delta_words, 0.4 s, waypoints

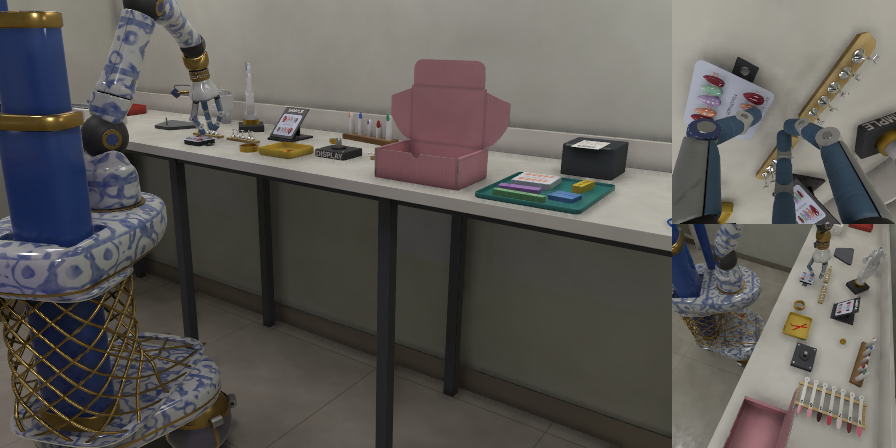R -390 309 1989, 13 98 16, 60 -20 77, 20, tips 0 -37 147, 7 4 147, -7 4 147. Base. Camera 1153, 0 30 95, 100 1 0

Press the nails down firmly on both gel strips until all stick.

R right 1 down 5 near 1 tipnear 1 close 2t500502500i499500500m500500500 B500500500
